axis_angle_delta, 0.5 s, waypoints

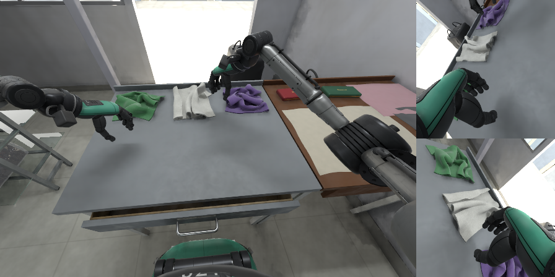R 642 -99 931, -1 0 -100, 80 60 -1, 48, tips 15 16 124, 21 78 125, 4 80 125, -13 79 121, -27 81 110. L 491 246 903, -1 0 -100, -75 67 0, 47, tips 15 -17 125, 21 -79 125, 4 -79 125, -12 -79 121, -28 -80 109. Base. Head -5 42. Camera 148 -7 1265, 63 -6 -77, -9 -100 1

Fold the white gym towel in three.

right position: 2.3 2.0 -3.8; rotation: -0.07 -0.32 -0.94 1.1; gripper: 4.8; thumb: 0.0 -0.1 0.0; index: 0.0 -0.1 0.0; middle: 0.0 -0.2 0.0; ring: 0.0 0.0 0.0; little: 0.0 0.0 0.0
left position: 12.6 -12.6 -1.1; rotation: 0.00 -0.01 -1.00 35.0; gripper: 4.6; thumb: 0.0 0.1 0.0; index: 0.0 0.1 0.0; middle: 0.0 0.1 0.0; ring: 0.0 -0.1 0.0; little: 0.0 0.0 0.0
head: -0.1 0.1
